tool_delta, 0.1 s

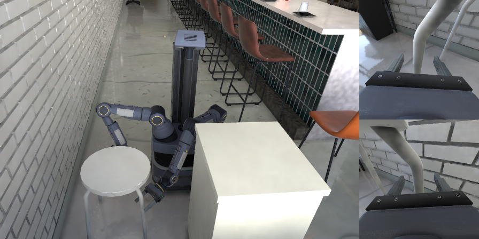R -468 1172 1261, -78 9 -61, -62 -10 78, 78. L -148 1189 1003, -69 35 -64, -65 10 75, 78. Camera 1504, 3 53 85, 100 -5 0

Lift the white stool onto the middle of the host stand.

R500500500500500500500 L500499519
